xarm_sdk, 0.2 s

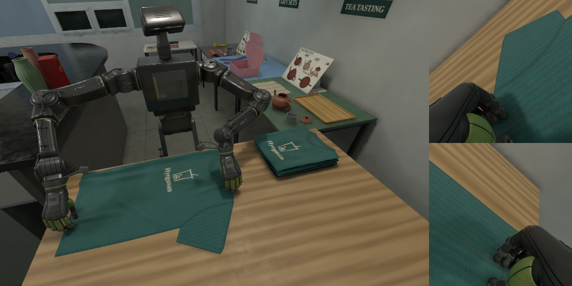R 545 -454 816, 1 0 -100, 100 -1 1, 22, tips 15 27 125, 21 64 126, 4 64 126, -12 65 122, -28 68 109. L 543 157 816, 1 0 -100, -100 0 -1, 22, tips 14 -28 125, 21 -64 126, 4 -66 125, -13 -66 122, -28 -69 109. Base. Camera 1055 -17 1488, -76 18 -63, 26 97 -3
right.set_servo_cartesian([544.5, -453.7, 816.3, 179.4, -0.1, 89.6])
right.set_gripper_position(198)
right.move_thumb(14.9, 27.0, 124.5)
right.move_index(21.0, 64.4, 126.1)
right.move_middle(3.8, 64.3, 125.7)
right.move_ring(-12.1, 64.7, 122.0)
right.move_little(-28.0, 67.6, 109.4)
left.set_servo_cartesian([543.3, 156.7, 816.3, -179.6, 0.1, -90.1])
left.set_gripper_position(191)
left.move_thumb(14.5, -28.2, 125.0)
left.move_index(20.8, -63.9, 125.8)
left.move_middle(3.8, -65.6, 125.4)
left.move_ring(-12.6, -65.9, 121.6)
left.move_little(-27.7, -68.6, 109.5)
base.move(0.0, 0.0, 0.0)

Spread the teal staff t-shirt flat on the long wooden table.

right.set_servo_cartesian([540.7, -454.5, 810.9, 179.8, 0.0, 89.6])
right.set_gripper_position(102)
right.move_thumb(14.9, 32.0, 124.5)
right.move_index(21.0, 56.4, 126.1)
right.move_middle(3.8, 58.3, 125.7)
right.move_ring(-12.1, 58.7, 122.0)
right.move_little(-28.0, 61.6, 109.4)
left.set_servo_cartesian([540.2, 157.5, 811.4, -179.9, 0.3, -90.1])
left.set_gripper_position(87)
left.move_thumb(15.5, -35.2, 125.0)
left.move_index(20.8, -58.6, 124.9)
left.move_middle(3.9, -61.2, 124.7)
left.move_ring(-12.6, -60.9, 121.6)
left.move_little(-27.7, -62.6, 109.5)
